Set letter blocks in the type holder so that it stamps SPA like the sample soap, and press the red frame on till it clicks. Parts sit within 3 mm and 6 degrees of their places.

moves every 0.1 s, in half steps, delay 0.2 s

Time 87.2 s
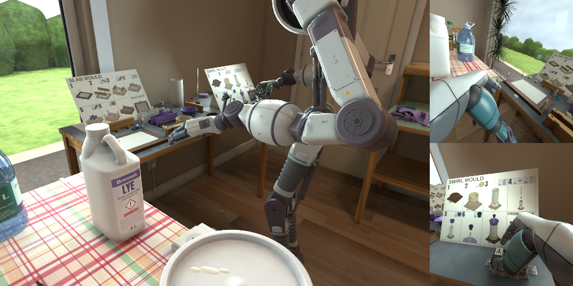C523 R567622720449578464429486569022t522528653i522588655m508554592e693558647 L468612522461569561588508547119t521514652i530370654m506370654e588561417

R497508501490504486500
R497510501488504485500
R499508502491502489500
hold
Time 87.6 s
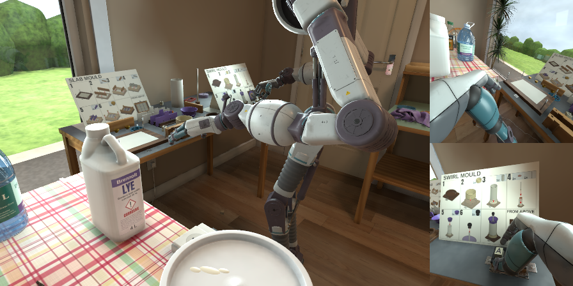C523 R567623720454579460430495571022t522528653i522588655m508554592e694554652 L468612522461569561588508547119t521514652i530370654m506370654e588561417

hold
hold
hold
R499484497t500498500i500502500
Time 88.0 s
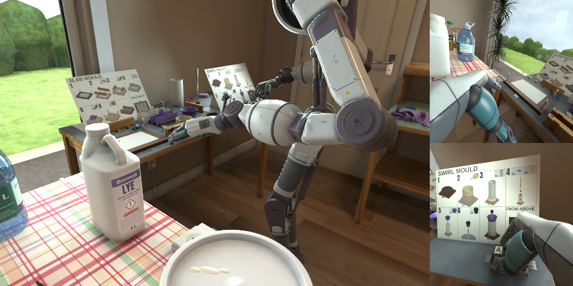C523 R567624721456580458430500572022t522528653i522588655m508554592e694551657 L468612522461569561588508547119t521514652i530370654m506370654e588561417

R499470496
R502464488t500499500
R505468479
R507474467499500504500
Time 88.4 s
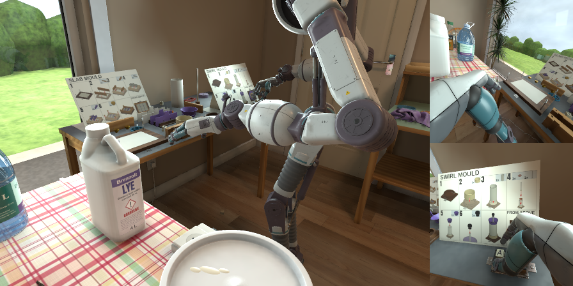C523 R567619720456580458430499572025t521527653i523589655m508554593e696549657 L468612523461569561588508547119t521514652i530370654m506370654e588561417

R510482453
R514496435498500506500e531494453
R519514418497500508500e531504434
R526534410497502508500
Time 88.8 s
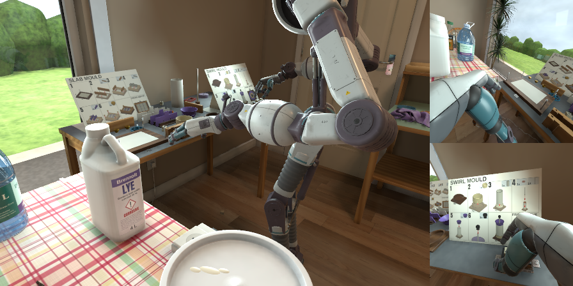C523 R569614711455579458430498572025t521527653i523590655m508554593e701547652 L468612522461569561588508547119t521514652i530370654m506370654e588561417

R530548413498502506500
R533564422498502506500
R535574434501502504500
R537586447501504503500
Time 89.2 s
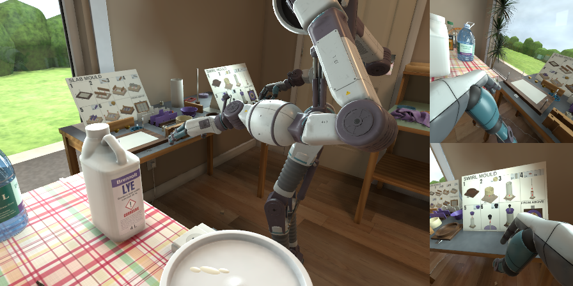C523 R575622693451576458431496573025t521527653i523590655m508554593e707549636 L468612522461569561588508547119t521514652i530370654m506370654e588561417

R533594458502504501500
R521598469502504501500
R509602473501502498500
R496604473499502496500
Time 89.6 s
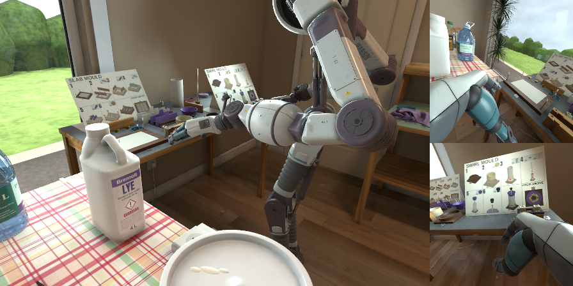C523 R582641682448575460434493575025t521527653i523590655m508554593e706557617 L468612522461569561588508547119t521514652i530370654m506370654e588561417

R486602472498502493500
R482600471498500493500
R483596469498500493500
R487588470e461534491
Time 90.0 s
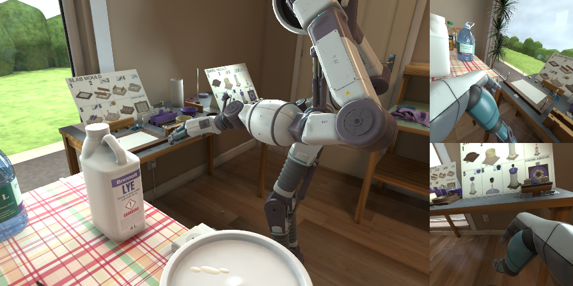C523 R580664675449576460435496575025t521527653i523590655m508554593e696568609 L468612522461569561588508547119t521514652i530370654m506370654e588561417

R494576475499500496500e463530490
R498556480e470524483
R500536487e479516487
R504520493e492506497
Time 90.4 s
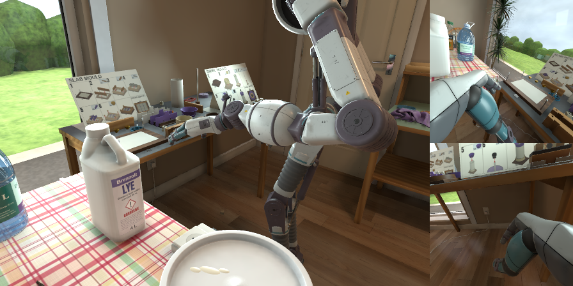C523 R578682669451577459434498575025t521527653i523590655m508554593e687577606 L468612523461569561588508547119t521514652i530370654m506370654e588561417

hold
hold
L502502501
hold
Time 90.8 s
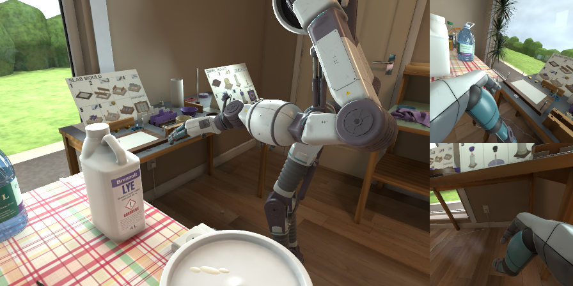C523 R578685668451577459434498575025t521527653i523590655m508554593e683579605 L468612522461569561588508547119t521514652i530370654m506370654e588561417

hold
hold
R500498500
hold
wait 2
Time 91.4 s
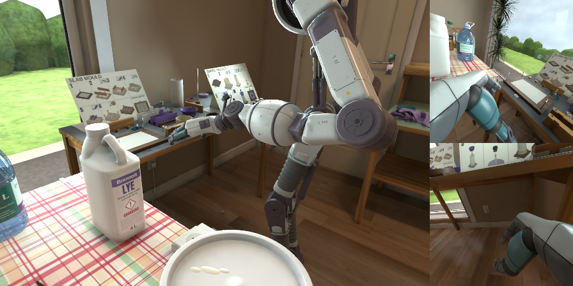C523 R578685668451577459434499575025t521527653i523590655m508554593e684579605 L468612523461569561588508547119t521514652i530370654m506370654e588561417

R503502499 L500502500
R508510496e498502493 L503510499e520512515
R510518495499502497500e493508489 L505518497e537522527
R510524495e489514488 L505524497e542526533
R505526497500500500500e485520489 L503526499500500500500e536530536
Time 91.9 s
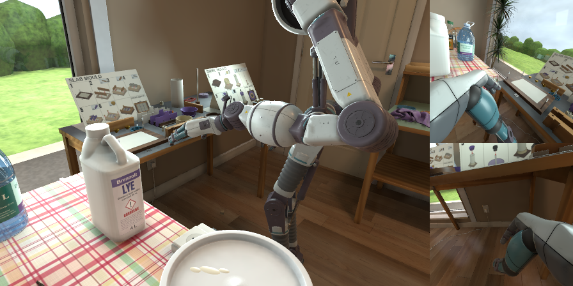C523 R579687667452577459434499575025t521527653i523590655m508554593e684579604 L469614522462569561588508547119t521514652i530370654m506370654e590562419

R503532499e482526492 L500532500e534534537
R503538499e482532492 L500540500500500500500e534538537
R497542501500500500500e480538491 L500542500500500500500e533542539
R500550500e480542491 L502548501e533546541
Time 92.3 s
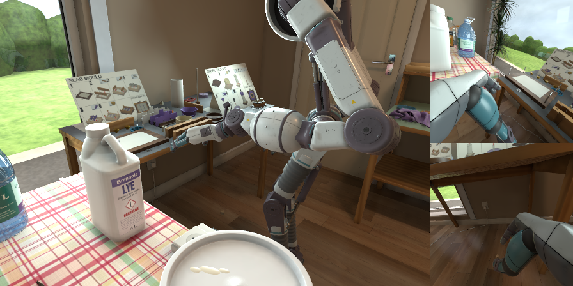C523 R581694666453578459435500576025t521527653i523590655m508554593e681583602 L469621522462570561588507547119t521514652i530370654m506370654e598568426

R497550501e479546493 L500548500e529548539
R497546501e485544493 L500546500e523546531
R496542501e487544494 L497542501e519544525
R497538501e489540494 L498540499e516542522
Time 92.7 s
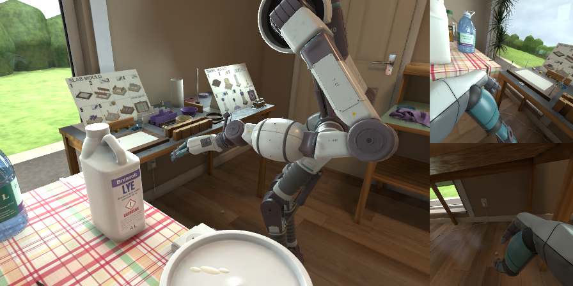C523 R582703666453578458434501576025t521527653i523590655m508554593e677592600 L470631522463570561588507546119t521514652i530370654m506370654e604577433

R498538499e491540495 L498538499e514540520
R497540501e493540496 L500538500e513540519
R499538502e495540496 L499536502e511540517
R499538502e493540496 L497538501e509542516
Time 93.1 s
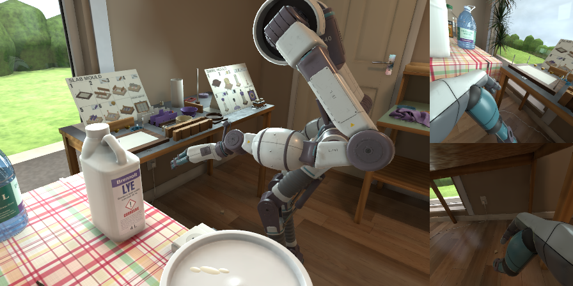C523 R581712666453578458434501575025t521527653i523590655m508554593e675601599 L470640522463570561588507546119t521514652i530370654m506370654e607586438

R497538501e493540496 L498538499e509540516
R496538499e495540496 L500536500e510538514
R497540501e492540497 L500538500501500503500e509540516
R498540499e492540497 L500540500e509540516
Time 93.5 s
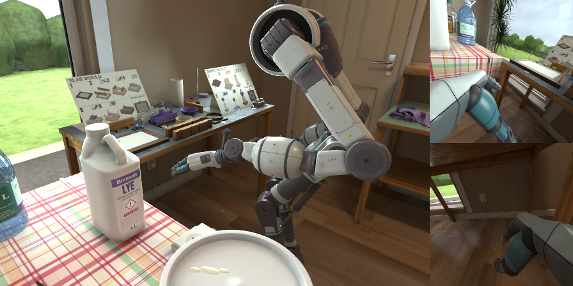C523 R581722667453578459435500576025t521527653i523590655m508554593e673610599 L469649522463570561588507547119t521514652i530370654m506370654e609595441

R498538499e495538496 L500540500e508540513
R497540501e492542497 L497540501e508542515
R497540501501500503500e492542497 L497540501e506542515
R499542502e492542497 L499542502e508542515
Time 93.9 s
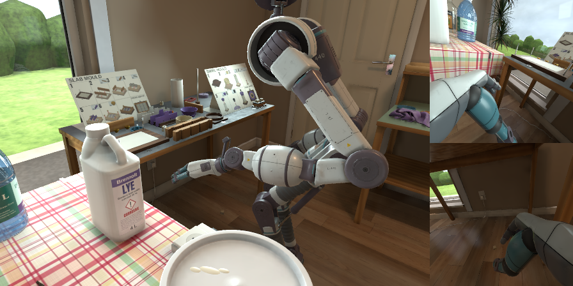C523 R580731667453578459435500576025t521527653i523590655m508554593e672618598 L469658522462569561588507546119t521514652i530370654m506370654e611603444

R499542502e492542497 L500542500e508540515
R497540501e494540498 L498540499e506538513
R500542500e492540497 L498540499e506538513
R500542500e492540497 L500540500e506538513
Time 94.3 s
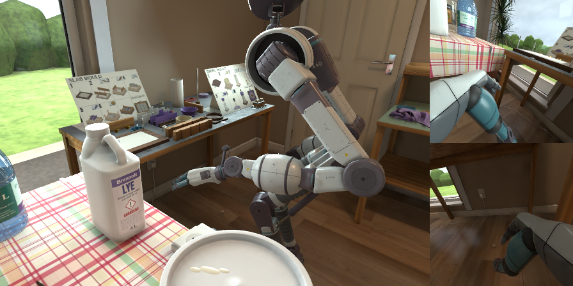C523 R580740667452577459434499576025t521527653i523590655m508554593e670628598 L469667522462569561588507547119t521514652i530370654m506370654e613613447

R500544500e492540497 L500542500e506538515
R500542500e492540497 L500542500e506538515
R498542499e492540497 L499542502e506538515
R498540499e492538497 L499540502e504538512
